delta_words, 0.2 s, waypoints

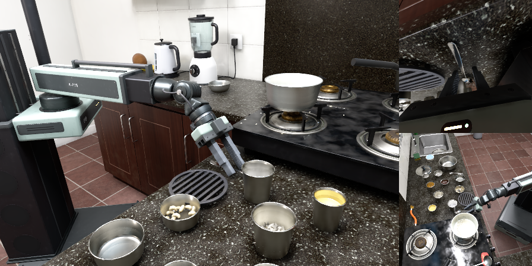R 79 412 670, 49 71 -51, 72 0 69, 36. Camera 429, -2 41 91, 100 5 0

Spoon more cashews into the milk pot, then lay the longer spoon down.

R right 0 tipaway 0 close 36
